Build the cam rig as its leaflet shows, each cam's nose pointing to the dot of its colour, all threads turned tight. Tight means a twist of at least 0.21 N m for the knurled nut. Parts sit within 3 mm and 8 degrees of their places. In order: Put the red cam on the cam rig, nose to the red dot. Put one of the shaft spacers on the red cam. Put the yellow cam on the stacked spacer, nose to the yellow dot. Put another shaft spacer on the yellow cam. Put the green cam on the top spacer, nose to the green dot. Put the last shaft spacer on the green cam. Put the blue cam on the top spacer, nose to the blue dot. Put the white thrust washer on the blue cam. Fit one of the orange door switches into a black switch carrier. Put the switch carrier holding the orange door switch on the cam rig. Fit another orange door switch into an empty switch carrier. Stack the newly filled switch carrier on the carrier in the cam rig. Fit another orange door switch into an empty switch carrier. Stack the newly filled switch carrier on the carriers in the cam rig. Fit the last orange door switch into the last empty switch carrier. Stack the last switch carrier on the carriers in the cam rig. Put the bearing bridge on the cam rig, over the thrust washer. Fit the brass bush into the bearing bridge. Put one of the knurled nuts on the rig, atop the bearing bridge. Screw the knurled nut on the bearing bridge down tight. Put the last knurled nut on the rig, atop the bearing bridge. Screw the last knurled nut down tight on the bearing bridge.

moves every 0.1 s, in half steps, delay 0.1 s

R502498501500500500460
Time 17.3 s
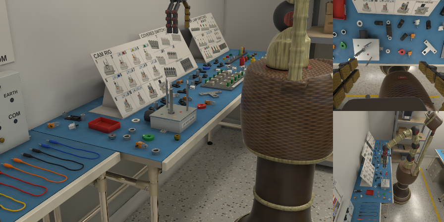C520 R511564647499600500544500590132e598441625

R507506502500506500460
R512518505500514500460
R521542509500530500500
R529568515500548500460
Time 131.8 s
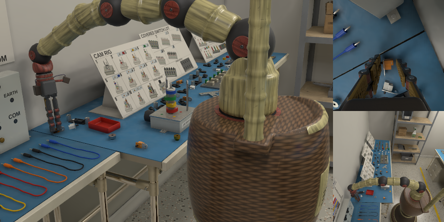C520 R385645602508599488446514583037e461531559

hold
hold
R504496499500500500477
hold
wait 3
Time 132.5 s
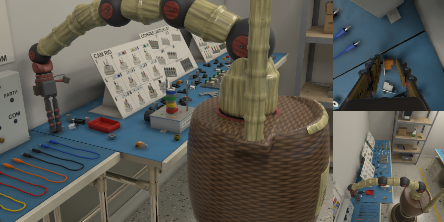C520 R385644602508599488446514583034e461531559

hold
hold
hold
hold
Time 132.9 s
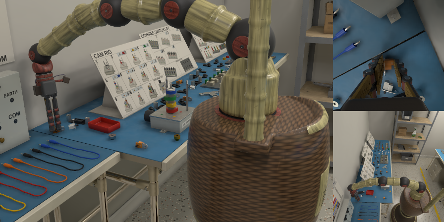C520 R385644602508599488446514583025e461531559

hold
hold
R503486497
R503474497
R502450500
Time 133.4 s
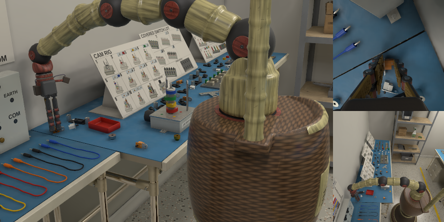C520 R385643601508599488446514583024e461529559

R504436499500504500500
R505430503500518502500
R510438506500536500500
R515450511502562500500
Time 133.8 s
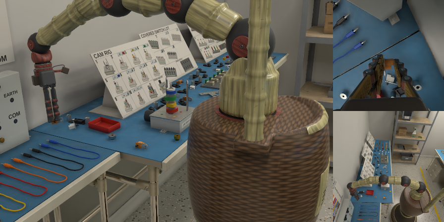C520 R385632602506599488453513587024e464520558

R519462516502582500500
R519474518502594500500
R521484517504598499500
R519490518504598499500
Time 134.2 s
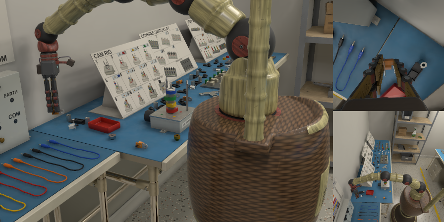C520 R388625605499599488509512599024e469511560

R520492515504598499500
R520492515503598497500
R521494517503598497500
R519494518503598495500
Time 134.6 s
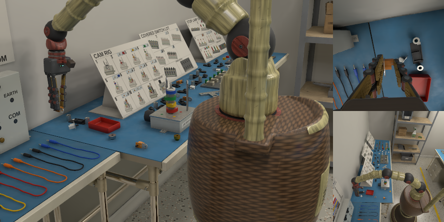C520 R392624609493600493571510570024e473505560

R519494518501598496500
R521494517501598496500
R523498517501598496500
R521496517501598496500
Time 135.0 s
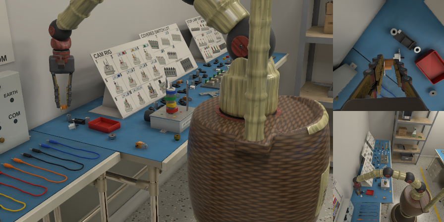C520 R396624613493600499599507509024e475502560

R519496516501598496500
R520500515501598496500
R520500515499600496500
R521500517500600498500
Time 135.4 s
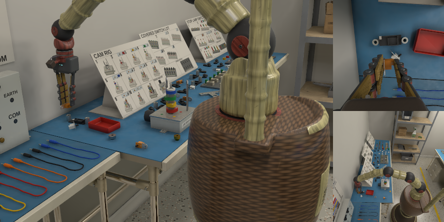C520 R399625617496600502582504443024e475502561

R521500517500598498500
R522500515498598499500
R520500515498598499500
R519502516498598499500
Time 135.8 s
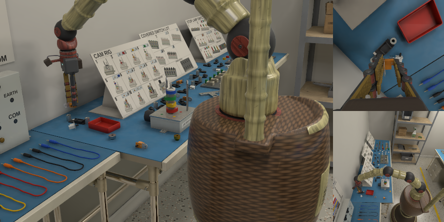C520 R403625620499600502525502403024e476503563

R519510516498592499500
R516522513498576500500
R512532507498554500500
R507530502500530500500
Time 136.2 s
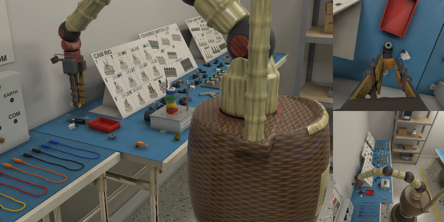C520 R407629624500600500467500406024e477507566

R504522499
R501510498
hold
hold
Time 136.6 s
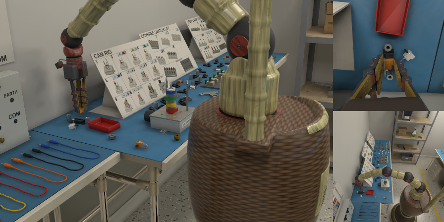C520 R407634624500600500459500409024e476509566

hold
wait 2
R501496498500502500500
R501494496
hold
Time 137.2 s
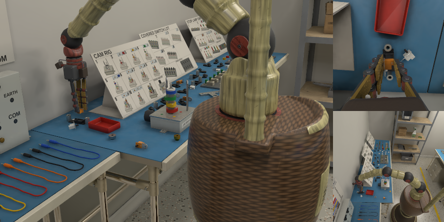C520 R407634624500600500458500409024e476509566

hold
hold
hold
R502512500500498500500
R502526500
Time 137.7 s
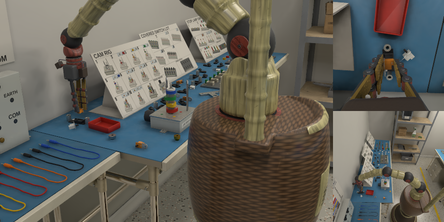C520 R407634624500600500459500409024e476509566

R502538500
R500538500
R501528498500498502500
R503516497
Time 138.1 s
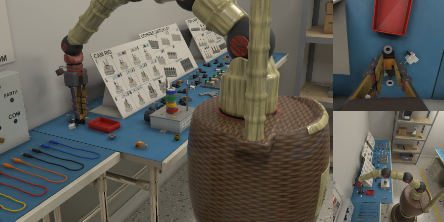C520 R407642624500600500459500409024e475515568

R501502498
hold
R501498498
hold
R501498498500500500510
R501498498500500500507
hold
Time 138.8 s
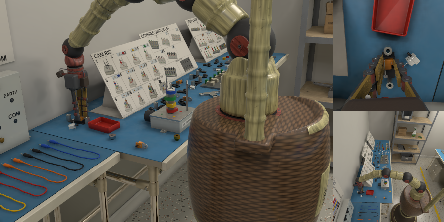C520 R407643624499600500460500408024e475515568

hold
hold
hold
R502492500
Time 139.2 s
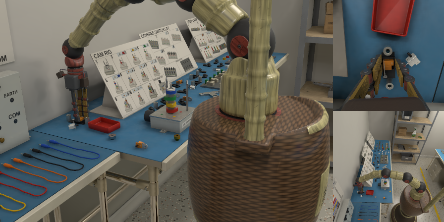C520 R407644624500600500460500408031e475515568

R501482498
R501468498
R501444498
R500428500500494500500
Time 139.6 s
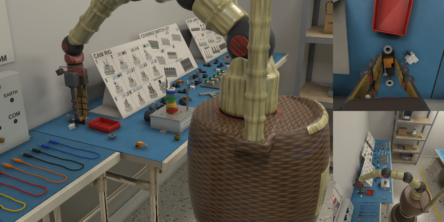C520 R407638624500600500460500408031e476511567

R489432505500470500500
R477458508500444498500
R464488513500422498500
R457506517500408500500
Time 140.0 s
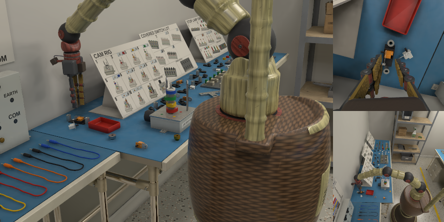C520 R402629626500600500493500400031e475510567

R459522517499402502500
R462530514499406502500
R472536511500428502500
R481542507502452501500
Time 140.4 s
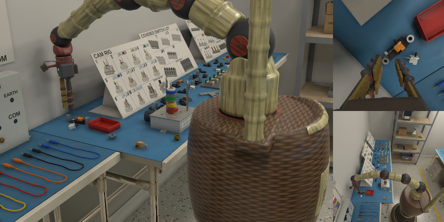C520 R394635630500600499553499415031e470523569

R494546501500476502500
R500548498
R501532498
R501516498
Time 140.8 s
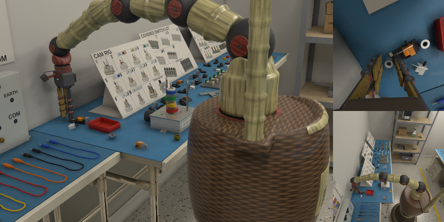C520 R393645630500600499562499421031e468532570

R501502498502500501500
hold
hold
hold
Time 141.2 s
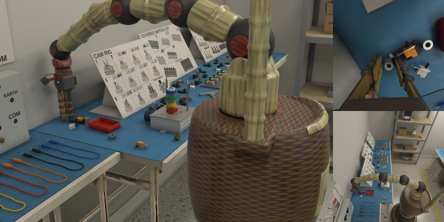C520 R393646630500600500562500422031e468532570

R503496497500500500478
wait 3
R501496498
hold
hold
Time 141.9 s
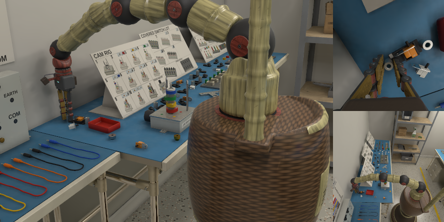C520 R393646630500600500562500422018e468532570

hold
hold
hold
R501488498
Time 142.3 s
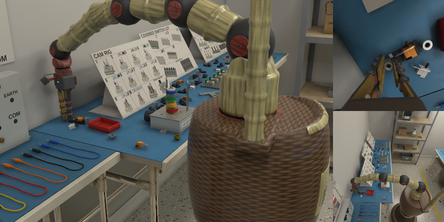C520 R393646630500600500562500422018e468532570

R501476498
R501450498
R503422497
R507400496500498500500
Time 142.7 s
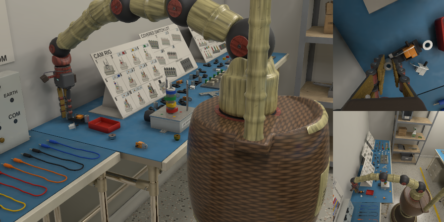C520 R393640630499600500562501422018e469525569

R512392497500494500500
R533392493500478498500
R563394490500458498500
R594402488498436499500
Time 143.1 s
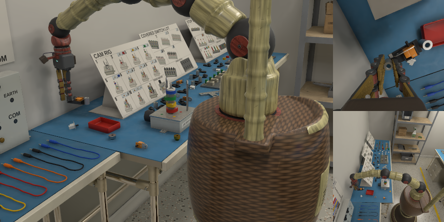C520 R397619629499600501570501428018e476506566

R618412484498420499500
R632432483498408499500
R638454481500404498500
R638472481500404498500
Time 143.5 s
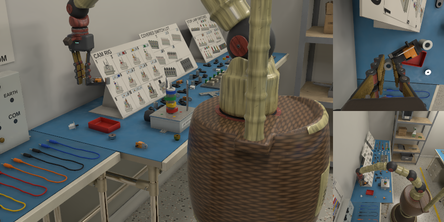C520 R421603627498600501598502478018e492483561

R636478482499404496500
R638478483499404496500
R638478481500404498500
R640480481500404498500
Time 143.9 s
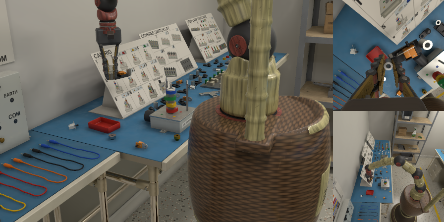C520 R449599623499600500590501544018e509469556

R638478481500404498500
R638480481500402498500
R636482482500402498500
R638488481500404498500
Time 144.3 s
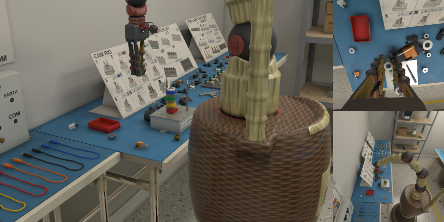C520 R476596620498600500542501591018e524460550

R638494481501404498500
R633504480501406498500
R627508482501410498500
R608510485500424498500
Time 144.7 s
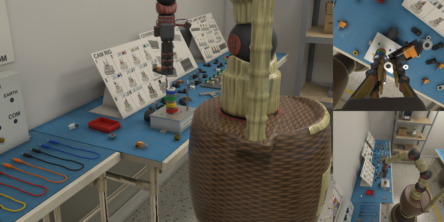C520 R504596616499600500477500597018e537456545

R574510489500448498500
R540506494501470498500
R515500496
hold
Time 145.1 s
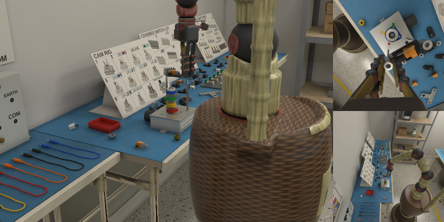C520 R517598615500600500447500585018e540455544

hold
hold
R504502499
R502506500
